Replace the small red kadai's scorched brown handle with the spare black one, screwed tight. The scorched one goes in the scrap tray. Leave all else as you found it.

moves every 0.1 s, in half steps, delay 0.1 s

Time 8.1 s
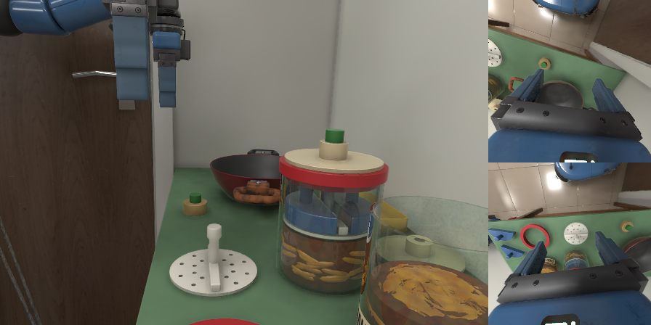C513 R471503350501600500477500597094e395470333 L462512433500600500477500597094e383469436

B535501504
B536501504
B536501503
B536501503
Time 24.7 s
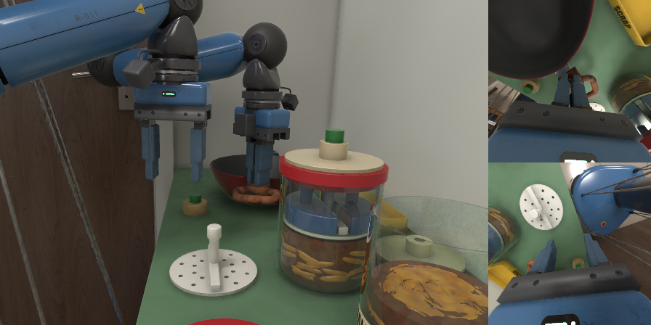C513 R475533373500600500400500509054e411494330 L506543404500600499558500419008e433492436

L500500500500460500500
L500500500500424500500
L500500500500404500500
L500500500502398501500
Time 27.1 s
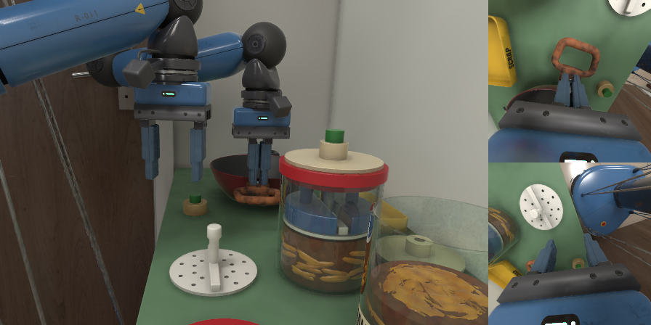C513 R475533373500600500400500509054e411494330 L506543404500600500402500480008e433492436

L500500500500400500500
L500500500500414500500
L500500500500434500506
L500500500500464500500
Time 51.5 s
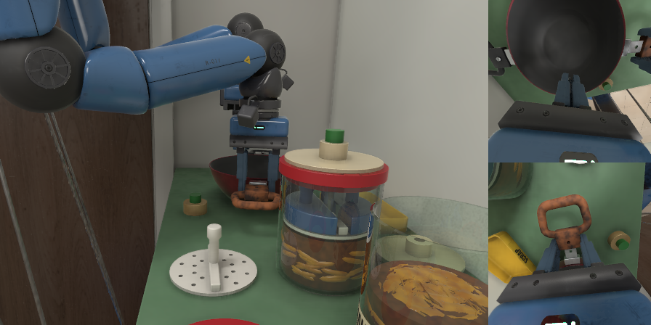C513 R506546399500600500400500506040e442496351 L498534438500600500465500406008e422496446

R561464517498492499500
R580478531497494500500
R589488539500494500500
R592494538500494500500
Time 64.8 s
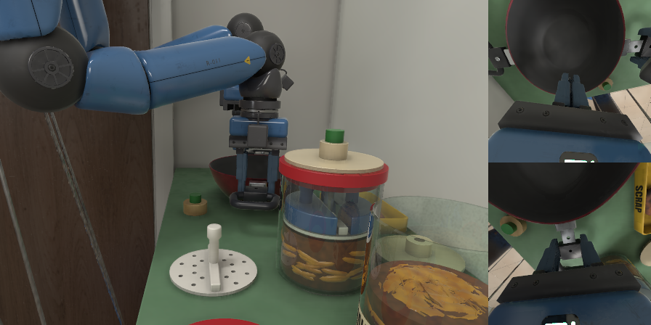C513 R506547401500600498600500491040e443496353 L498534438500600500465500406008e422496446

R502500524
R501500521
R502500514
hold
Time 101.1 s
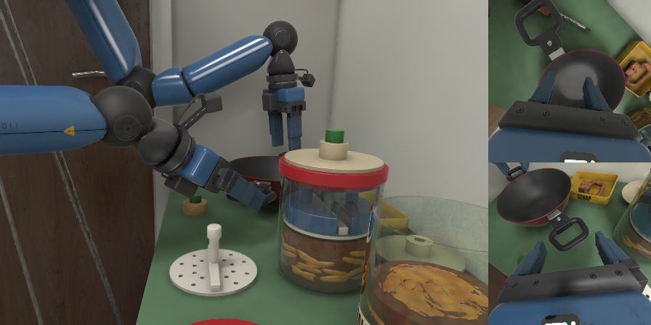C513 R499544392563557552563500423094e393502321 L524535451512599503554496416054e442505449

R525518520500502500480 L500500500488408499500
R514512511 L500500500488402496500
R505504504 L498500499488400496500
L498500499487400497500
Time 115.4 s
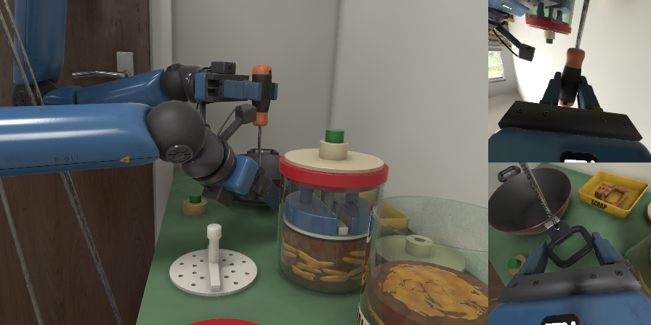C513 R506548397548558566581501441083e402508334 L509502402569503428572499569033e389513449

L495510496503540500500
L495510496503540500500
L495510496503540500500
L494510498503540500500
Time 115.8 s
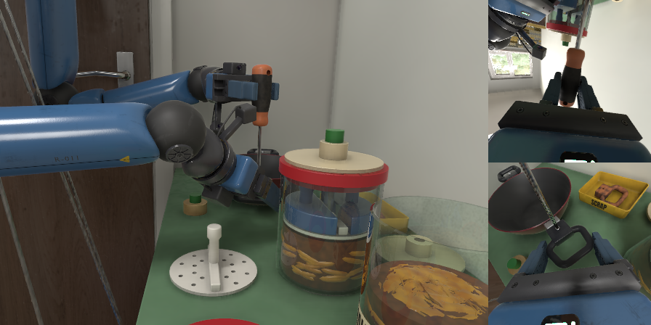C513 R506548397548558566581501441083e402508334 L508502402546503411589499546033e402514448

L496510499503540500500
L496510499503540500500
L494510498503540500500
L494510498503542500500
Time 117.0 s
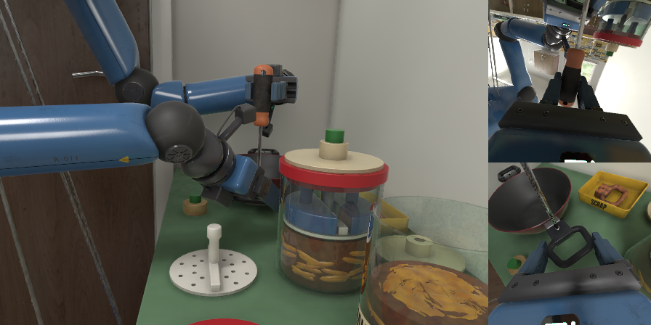C513 R506548397548557566581501441083e402508334 L506502402474502403597499474033e441506451

hold
hold
L498504499504500498500
L498498499503496500500
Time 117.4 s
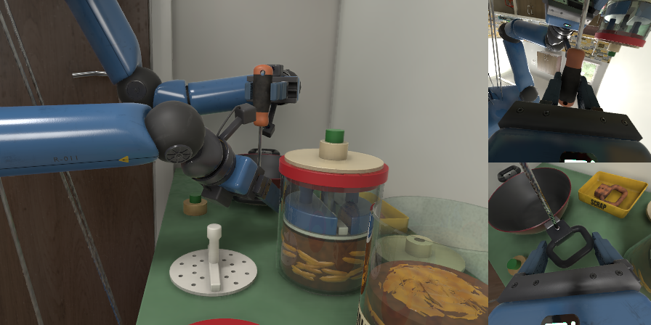C513 R506548397548557566580501441083e402508334 L505502402473502404596499473033e442505451

L500488500503494500500
L500480500502490501500
L501482498500480500500
L501492498498472499500
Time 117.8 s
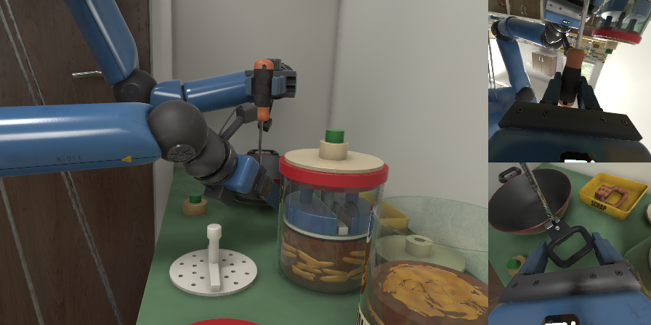C513 R507547397548557566581500441083e402508334 L506500401482504402598499482033e437507451

L503496500500466500500
L503498500500464500500
L503498500498464499500
L504498501498464499500
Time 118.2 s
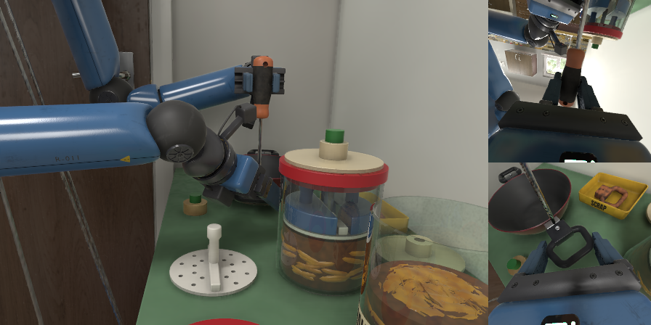C513 R506547397548557566581500441083e402508334 L506499401505504400600498505033e427511451

L504498501500464500500
L503500502500464500500
L503498502499462502500
L503498502500462500500
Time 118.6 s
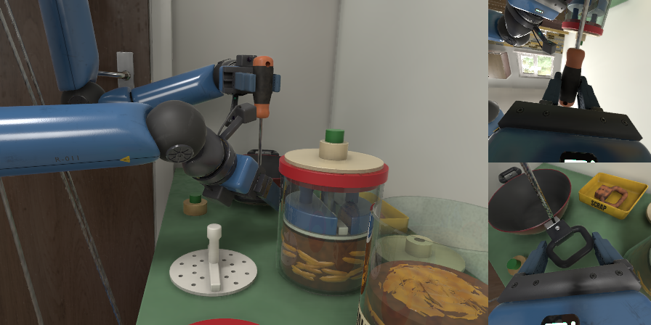C513 R506547397548557566581500441083e402508334 L508499402536504407593499536033e409514448

L502498504500464500500
L502498504498464499500
L504500501498464499500
L504502501500464500500
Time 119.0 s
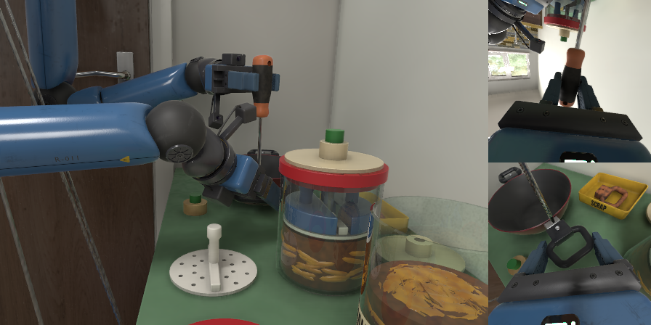C513 R506547397548557566581500441083e402508334 L508499402558504418582499558033e398514448

L503500502500464500500
L503500502500464500500
L503502502499464502500
L504502505500464500500
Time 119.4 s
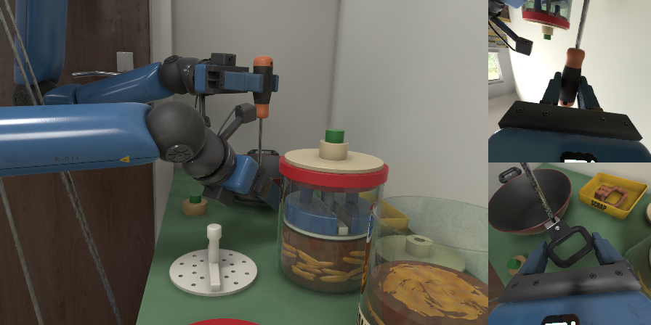C513 R506547397548557566581500441083e402508334 L509499403580504440560499580033e385512451

L502498504500470500500
L500498503500476500500
L500498503500478500500
L500500503500480500500
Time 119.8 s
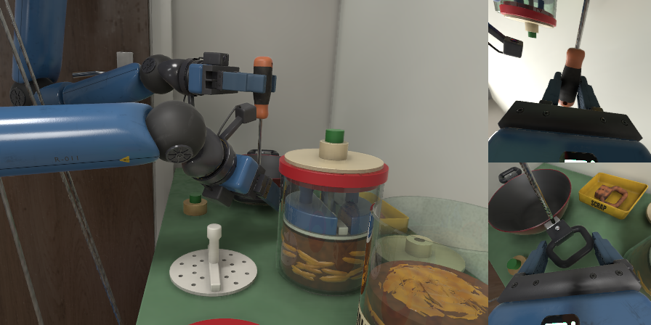C513 R506547397548557566581500441083e402508334 L510499403590504457543499590033e383511456

L500500503500482500500
L500500503500482500500
L500500503500482500500
L502500504500478500500
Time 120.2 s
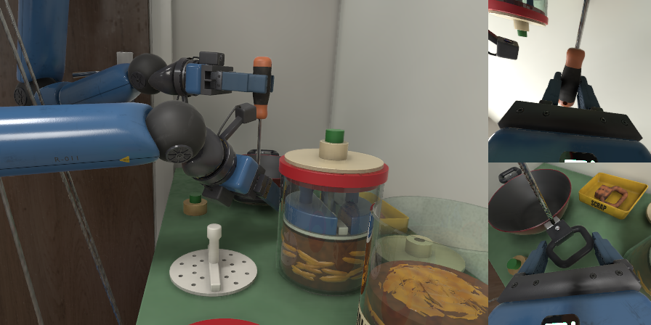C513 R506547397548557566581500441083e402508334 L509499404595504470530498595033e384511458

L501500506500476500500
L499498504498478499500
L499498504498482499500
L500498503500488500500
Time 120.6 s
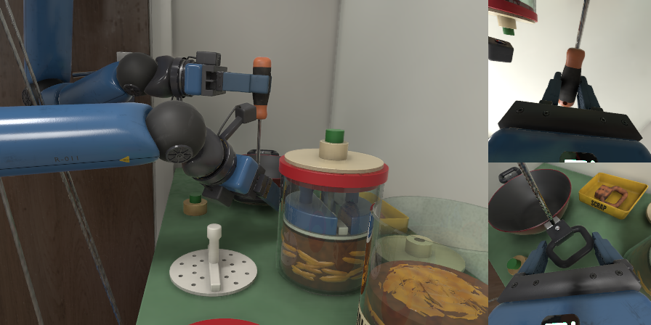C513 R506547397548557566581500441083e402508334 L509499404599504485515499599033e388512459

hold
hold
hold
hold
L498504496500500497500
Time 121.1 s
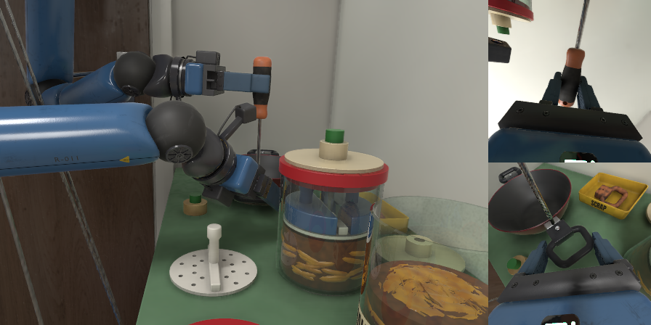C513 R506547397548557566581500441083e402508334 L510499405599504487513499599033e389512459

L497508490
L499508494
L502506501
L501506506
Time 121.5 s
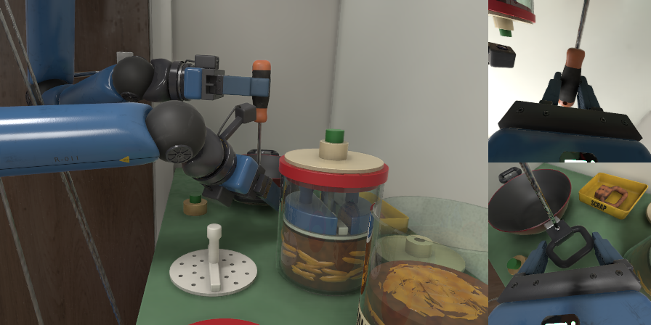C513 R506547397548557566581500441083e402508334 L510501404599503487513499599033e389512459

L501504506
L500504503
L500506500
L500508500
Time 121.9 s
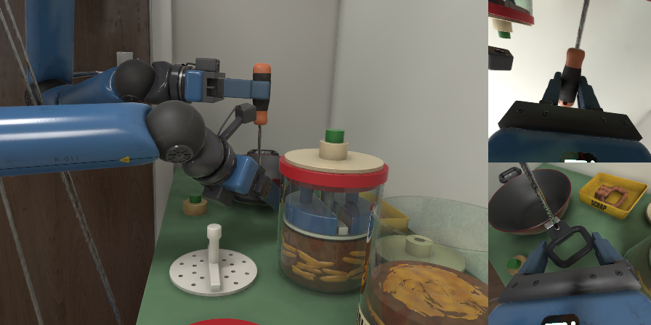C513 R506547397548557566581500441083e402508334 L510502404599503487513499599033e388512460

L498508499
hold
hold
hold
L501510498502514501500
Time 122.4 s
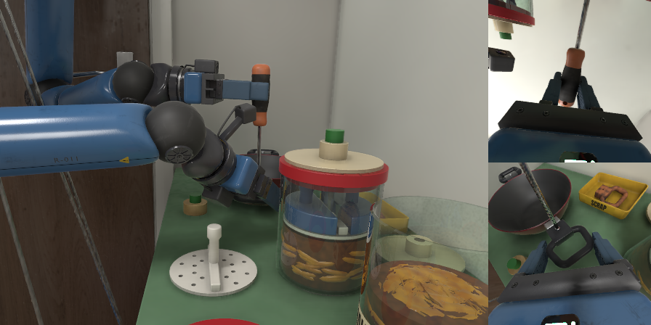C513 R506548397548557567581500441083e402508334 L509502404599502487513499599033e388512460

L502512497502528501500
L501510498499528502500
L500510500500522500500
L500510500502518501500
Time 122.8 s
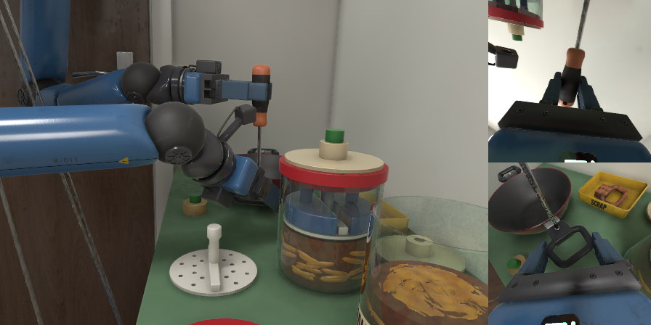C513 R506548397548557566580501440083e402508334 L509502403596503471529499596033e384511459

L500512497502518501500
L499510494503518500500
L498512493506518499500
L498512493506518499500
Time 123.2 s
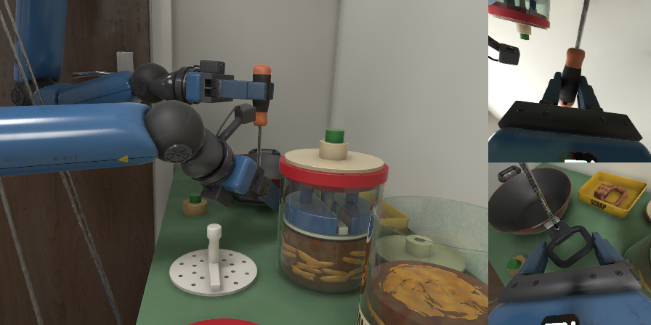C513 R506548397549557566580501440083e402508334 L509502404592502461539501592033e382511456

L499512492507522501500
L497512490507526501500
L497510490506530499500
L497510490506536499500
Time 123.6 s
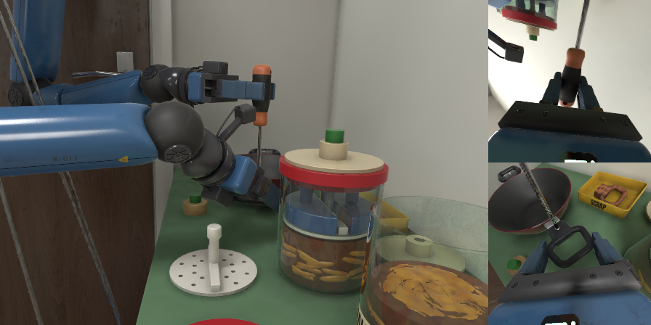C513 R506548397549557566580501440083e402508334 L509502403586502449551501586033e382511453

L496510492506542499500
L496508492504544498500
L495508494504544498500
L495508496503538500500
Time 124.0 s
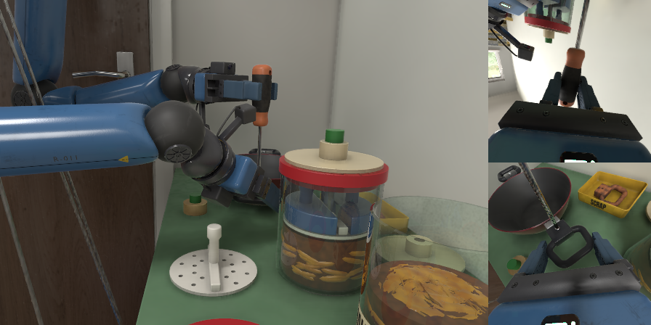C513 R506548397549558566580501440083e402508334 L509502402570502428572499570033e390513448

L497508498503528500500
L497508498503518500500
hold
L498508496
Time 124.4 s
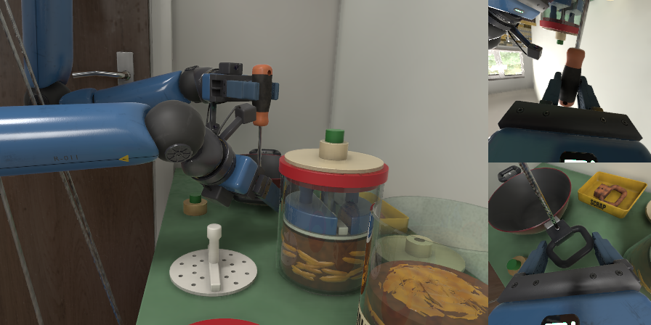C513 R506548397549558566580500440083e402508334 L508502402560502420580499560033e394513448

hold
L498508496503506500500
L500504497503498500500
R499498502500496497511 L501496498503488500500
L502480501502490501500
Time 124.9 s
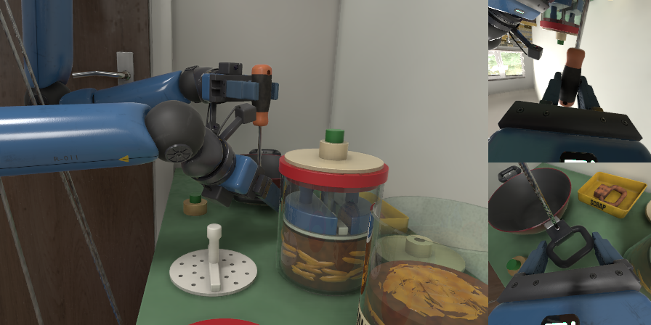C513 R507548397549557566581500441083e402508334 L508502402561502421579498561033e393513448

R497500500500498500500 L500462503499494502500
L507460518494488508500
R500500500 L515470532491480515500
L519482540488476521500
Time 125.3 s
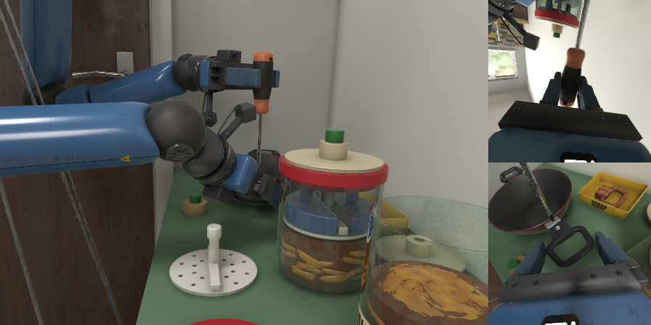C513 R506547397548557566581500441094e402508334 L509496405568504427573504568033e392513448

L519488540488474521500
R498494496 L519492540488474521500
R495488494 L518494542487474523500
R490484490 L520492543487474523500
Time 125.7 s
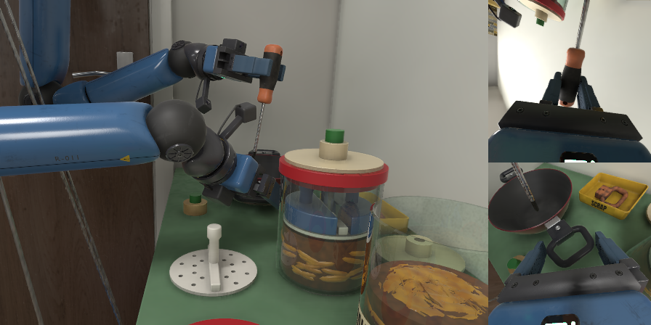C513 R506547397548557566581500441094e402508334 L513494412578510439559519578033e391513448

R490480487 L518494542488474521500
R488478486 L518494542488474521500
R487476485 L518494542488474521500
R487472485 L517494543487474523500
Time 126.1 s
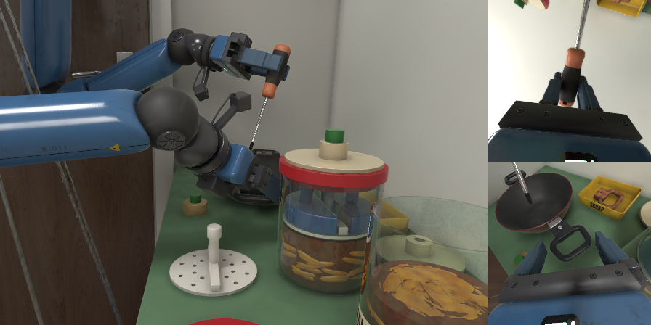C513 R504543394548557566581500441094e398507335 L517492422587519454538535585033e393513448

R485472483 L515494542486474522500
R479472484 L515496542488472521500
R477470484 L515498542488472521500
R474468485 L515500542487474523500
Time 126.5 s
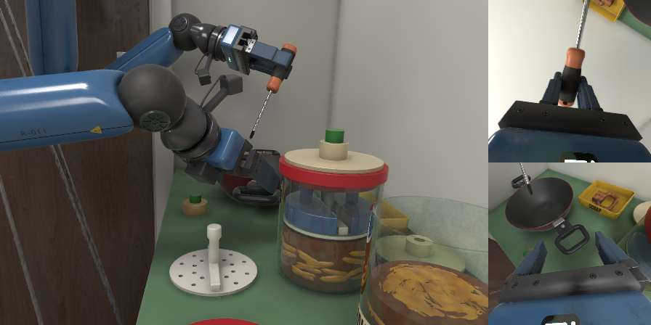C513 R500536390548557566581500441094e392504337 L522491433591531472510549587033e401514448

R471466485 L515504542487474523500
R473470486 L515508542488474521500
R476474489 L514512541488474521500
R479476491 L514514541487474523500
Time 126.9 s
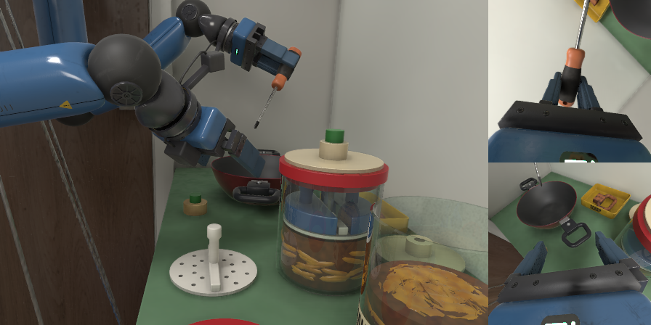C513 R494530387548557566581500441094e387502338 L524492441589543484488556582033e407514448

R481480492 L514518541487474523500
R488486493 L514522541488474521500
R491492495 L512526540488474521500
L511530541487474523500
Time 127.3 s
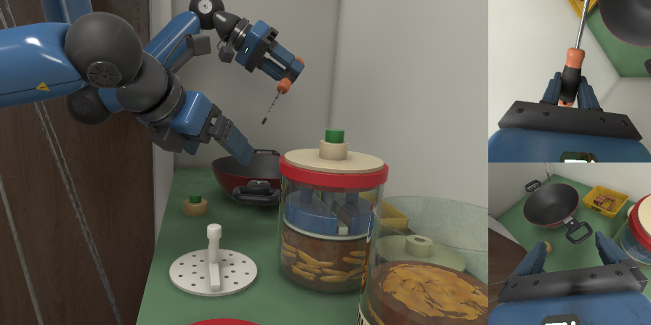C513 R490525385548557566581500441094e382499340 L528497451581558498459559570033e419512449

L511532541487474523500
L512536540488474521500
L511540539488474521500
L511542539487474523500
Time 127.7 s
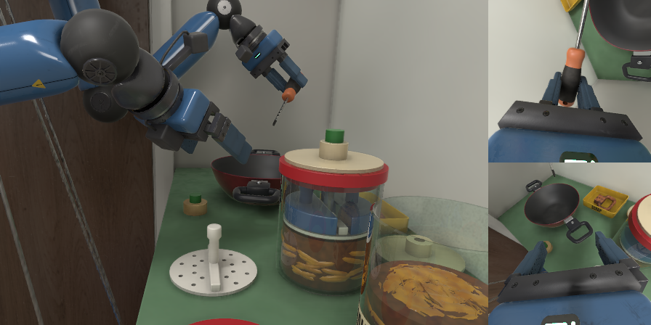C513 R490525385548557566581500441094e382499340 L530504459571570506440557556033e425511450

L511544539487476523500
L509548537488476521500
L508552539488474521500
L509552537488474521500
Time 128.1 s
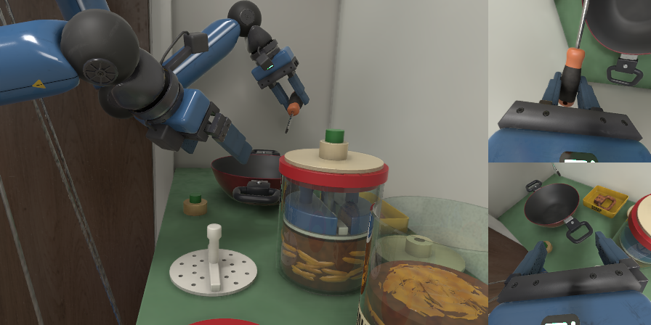C513 R490525385548557566581500441094e382499340 L533516469555583512419548534033e434508453

L509554537488474521500
L509554537487474523500
L510552536487474523500
L510552536488474521500
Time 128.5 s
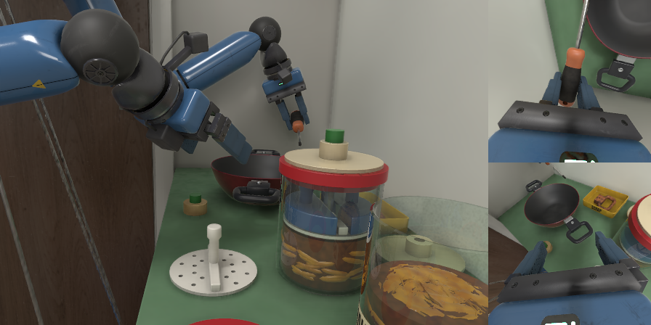C513 R490525385548557566581500441094e382499340 L535527476539591513408537516033e440506455

L510552536488476521500
L509550537488476521500
L507550536488474521500
L509550535488474521500
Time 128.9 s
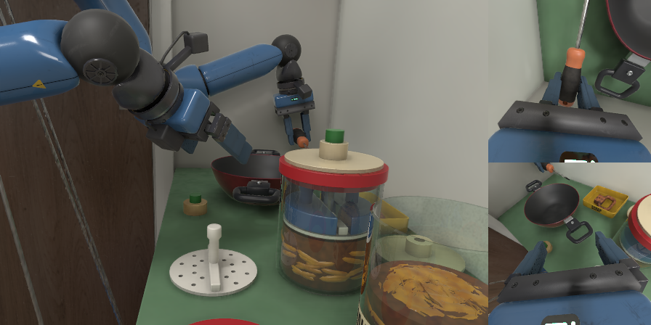C513 R490525385548557566581500441094e382499340 L537538485520597510402521494033e450500460

L510552533487476520500
L508556529489478517500
L506558522492482514500
L503550510
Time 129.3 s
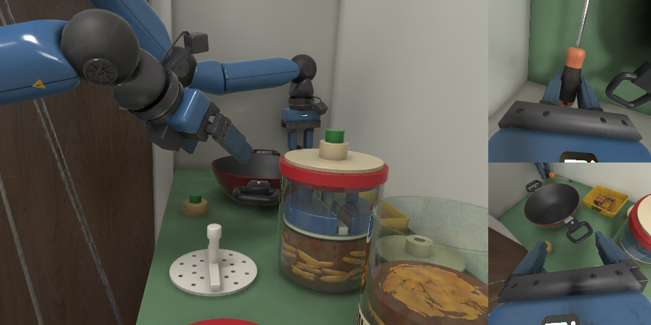C513 R490525385548557566581500441094e382499340 L539551492504600503403504475033e461492466

L500538503499498502500
L497522500
hold
hold
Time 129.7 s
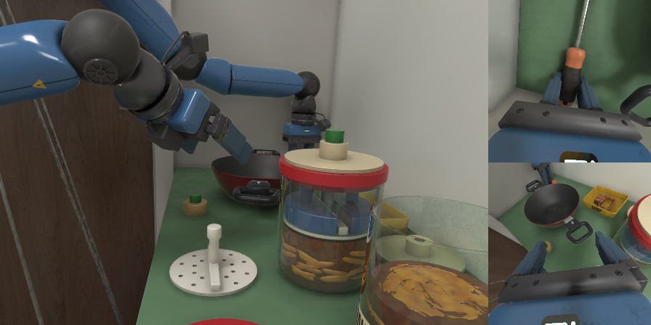C513 R490525385548557566581500441094e382499340 L539560493500600502404500470033e465487468

hold
L500500500500500500520
hold
hold
